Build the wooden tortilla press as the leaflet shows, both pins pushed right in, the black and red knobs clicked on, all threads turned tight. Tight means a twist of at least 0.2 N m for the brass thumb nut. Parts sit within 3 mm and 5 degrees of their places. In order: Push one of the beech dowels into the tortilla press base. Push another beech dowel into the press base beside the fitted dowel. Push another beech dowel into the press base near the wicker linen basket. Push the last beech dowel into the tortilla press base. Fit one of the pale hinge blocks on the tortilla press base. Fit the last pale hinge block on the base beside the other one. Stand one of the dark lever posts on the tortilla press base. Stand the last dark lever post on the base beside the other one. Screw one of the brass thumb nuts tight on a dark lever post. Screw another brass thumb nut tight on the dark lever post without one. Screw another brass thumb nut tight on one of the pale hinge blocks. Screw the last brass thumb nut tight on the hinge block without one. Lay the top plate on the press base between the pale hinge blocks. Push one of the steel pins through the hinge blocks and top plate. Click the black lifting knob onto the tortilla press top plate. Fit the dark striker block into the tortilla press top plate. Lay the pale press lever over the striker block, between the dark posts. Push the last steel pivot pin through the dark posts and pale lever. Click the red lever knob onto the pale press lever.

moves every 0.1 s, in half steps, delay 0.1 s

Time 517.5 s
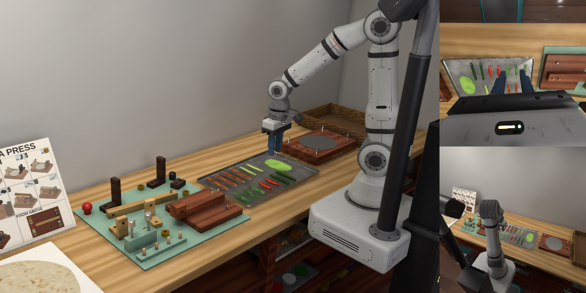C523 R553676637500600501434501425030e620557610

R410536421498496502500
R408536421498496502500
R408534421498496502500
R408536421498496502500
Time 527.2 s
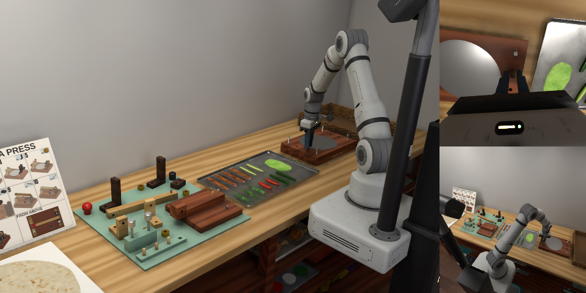C523 R603709735501600500442500418021e617583672

R500484500
R500474500
R500478498
R500488498
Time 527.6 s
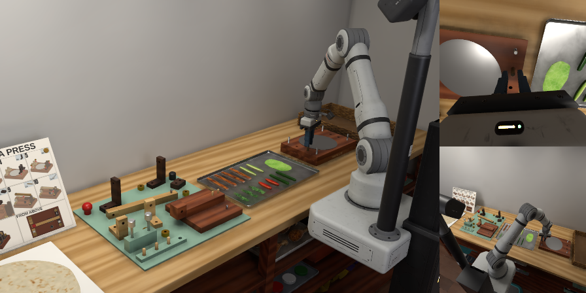C523 R603706735501600500442500418021e618582670

R500496500
hold
R500500500500500500479
hold
hold
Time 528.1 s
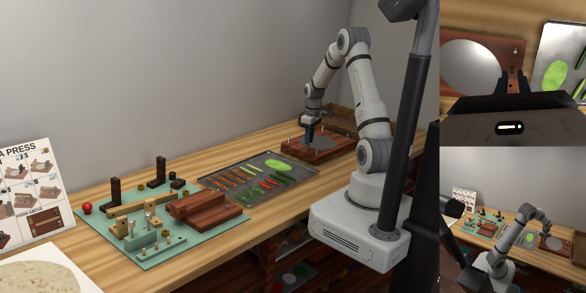C523 R603704735501600500442500418021e618581669

hold
hold
hold
hold
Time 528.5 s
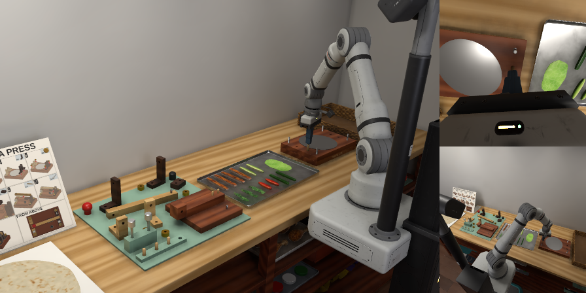C523 R603704735501600500442500418000e618581669

R500510500
R500524500
R500532500
R502540498
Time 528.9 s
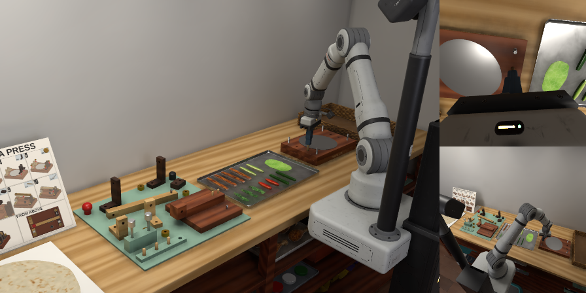C523 R603706735501600500442500418000e618582670

R500548500
R500552498
R500542498
R500532498
